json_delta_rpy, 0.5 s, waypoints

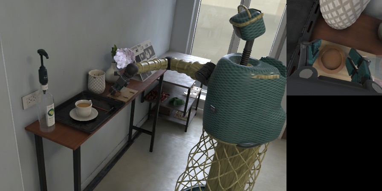R 537 -646 1047, 32 -43 -84, -80 -60 0, 79. Base. Camera 1236 905 1878, -47 -76 -45, -87 48 10

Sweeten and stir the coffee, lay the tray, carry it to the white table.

{"arm": {"position": {"x": 21.8, "y": 20.8, "z": 31.3}, "rotation": {"roll": -0.2, "pitch": 0.2, "yaw": -7.7}, "grip": 0.62}, "base": {"forward": 0.1, "left": 0.0, "turn_left": 0.0}}
